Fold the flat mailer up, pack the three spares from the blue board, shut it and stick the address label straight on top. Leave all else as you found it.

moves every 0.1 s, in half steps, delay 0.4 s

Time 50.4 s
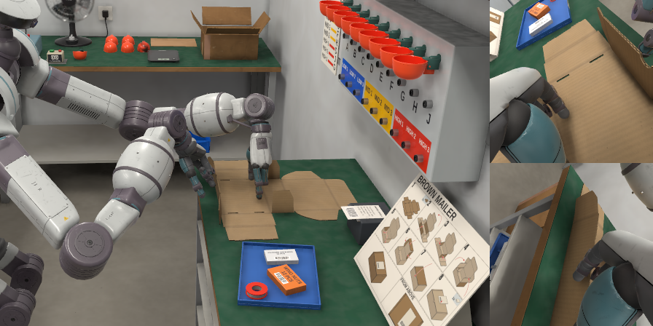C524 R483722689546585475524516596062t522502653i522614655m509555593e417715582 L523732720498599512478488597060t522497654i522387654m509446593e420703771

Li500496500
hold
hold
R511500502
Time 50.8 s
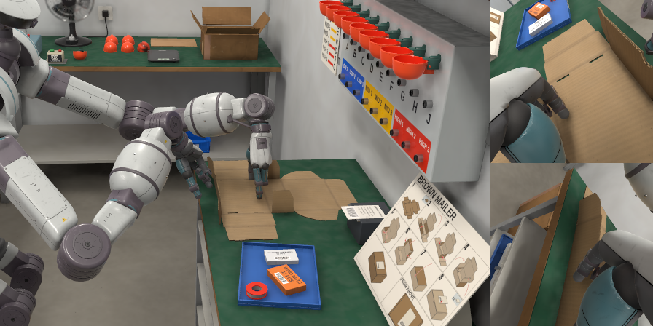C524 R481723689545585475524516596061t522502653i522614655m509555593e416716582 L523732720498599512478488597060t522497654i522387654m509446593e420703771

R529496504
R545494506
R553498507
R558504507i499500499
R557512505
R551522504
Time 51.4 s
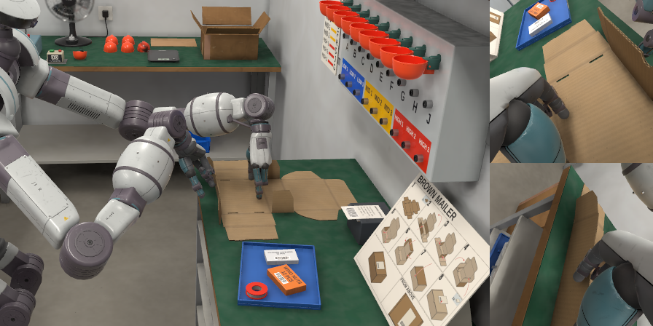C524 R485721689545585474524516596061t522502653i522613655m509555593e419715584 L523732720498599512478488597060t522497654i521387655m509446593e420703771

R544526504
R531530503i499502500
R514530500
R505536497i498505500
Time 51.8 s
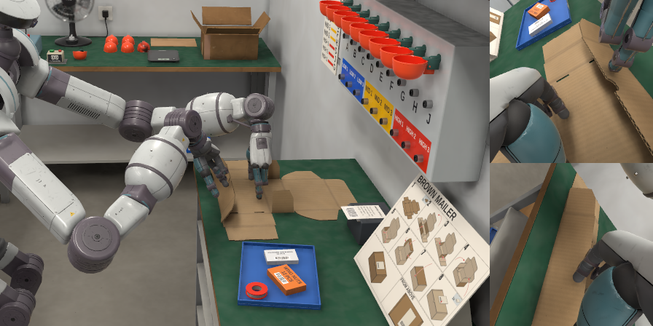C524 R496723691545586475524516596061t522502653i522612654m509555593e422714587 L523732720498599512478488597060t522497654i521387655m509446593e420703771

R502544496
R504546495i500507500
Ri501508500
Ri502509499
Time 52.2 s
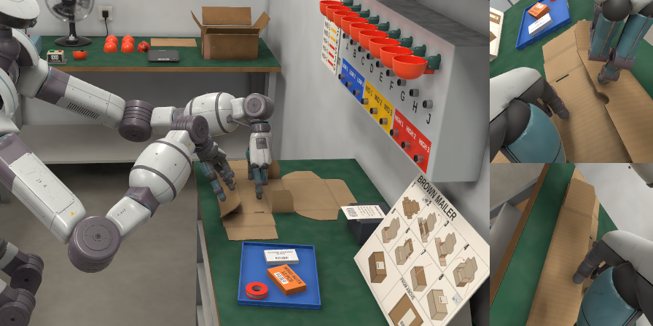C524 R499725692546586476523514596059t522502653i521609655m509555593e422714588 L522732720498599512478488597060t522497654i521386655m509446593e420703771

Ri502510499 Li502497500
hold
R511538498i503511499
Ri503512499 Li503497500
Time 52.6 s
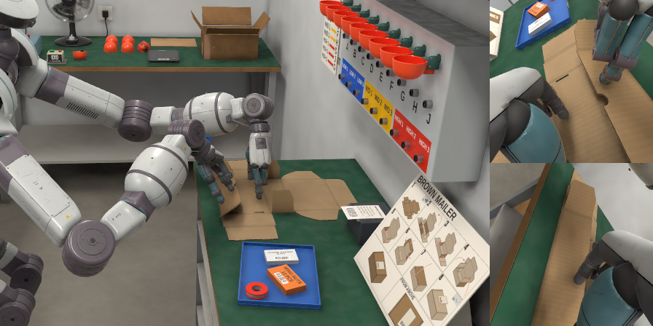C524 R498727692548585479523511597059t522502653i519609655m509555593e419716586 L522732720498599512478487597060t522497654i520387655m509446593e420703771

Ri504512499
Ri504513500
Ri505513500
Ri505514499
Ri506515498
Li503496500
Ri507515498
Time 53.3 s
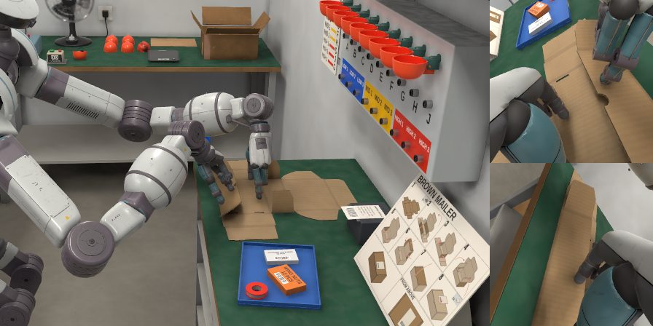C524 R498727691548585480523510597060t522502653i519610654m509555593e419716586 L522732720498599512477488597060t522497654i521387655m509446593e420703771

Ri507516499
hold
Ri507516498
Ri507517498
Ri507517497 Li503496500
Ri507517498
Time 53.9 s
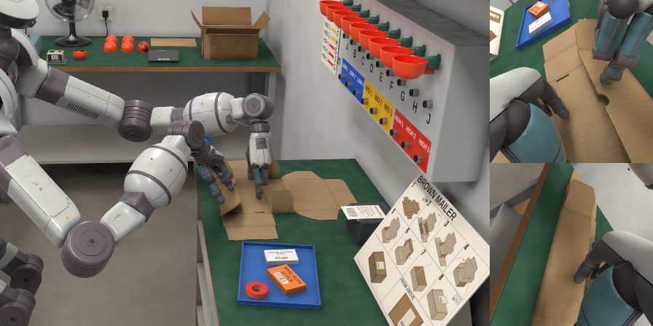C524 R498727691548585480523510597060t522502653i521611655m509555593e419716586 L522732720498599513477487597060t522497654i521387655m509446593e420703771

Ri507518497
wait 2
Ri507518498
R511532502 Li504497500
R516518502
R512504504i505517497
R502492503
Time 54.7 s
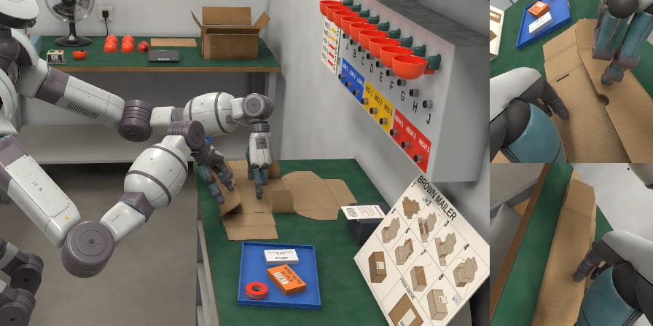C524 R498727691548585480523510597061t522502653i522613654m509555593e418716586 L522732720498599513477487596060t522497654i521387655m509446593e420703771

R487484502i503513497
R472482497i500506499 Li501497501
R461486495i499500500
R459494494i497495501
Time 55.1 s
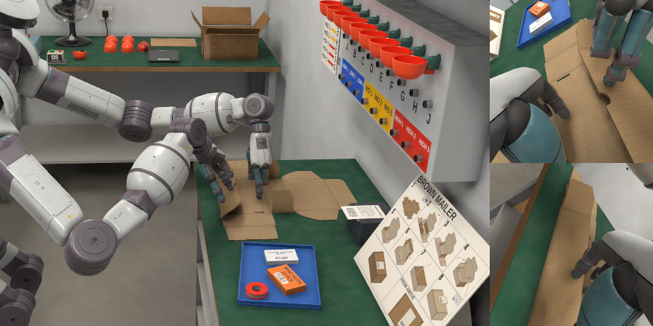C524 R498725691546586477523513596066t522503653i528623654m509555593e421715587 L523732720498599512477488597060t522497654i523387654m509446593e420703771

R464500493i497492501 Li500497500
R469504494i497491501 Li500497499
R475506495i497491501
R478508496i496493501
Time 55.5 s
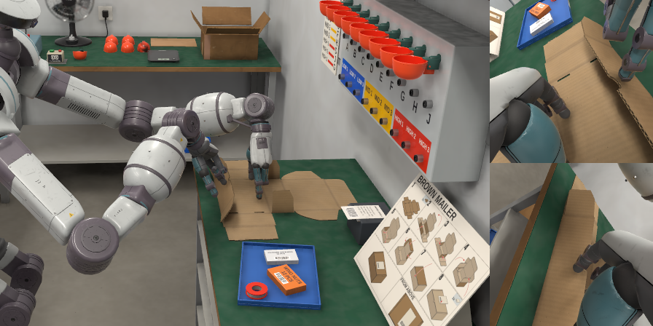C524 R491721690546585475524515596069t522502653i528628653m509555593e421714586 L523732720498599512477488597060t522497654i523387655m509446593e420703771

R479510497i497495501
R482512498
R487510499
hold
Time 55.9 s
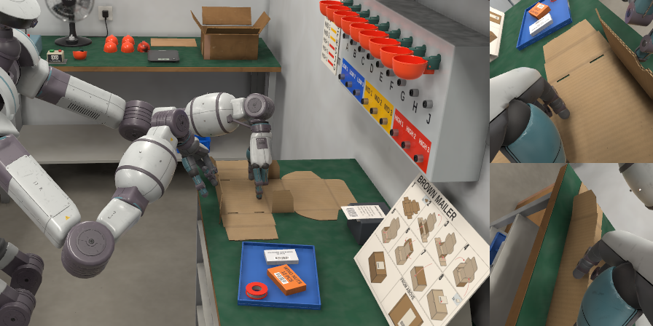C524 R485721689546585475524516596063t522502653i524617654m509555593e418715583 L523732720498599512478488597060t522497654i522387655m509446593e420703771

hold
Li500496499
hold
R494502494502504503500t500503500i500498500 L496508498
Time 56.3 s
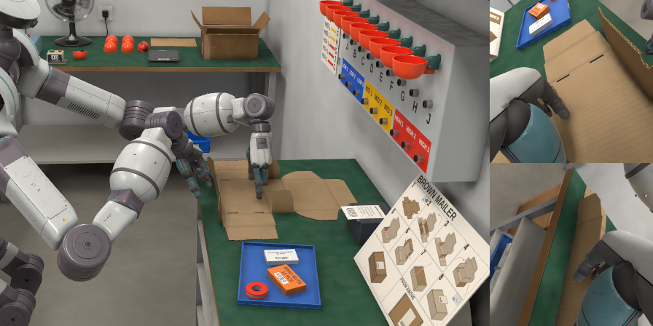C524 R481723689545585475524516596061t522502653i521613655m509555593e416716582 L523732720498599512478488597060t522497654i522387655m509446593e420703771

R479498487506510506500t500506500i500495500 L489484498e504488509
R477498480511518509500t500509500i500492500 L470472498
R488498475516524513500t500511500i500490500 L443474505i500501501
R499502474517528515500t500511500i500490500 L422492509i500503501
R507504474517528515500t500510500i500490500 L422500514
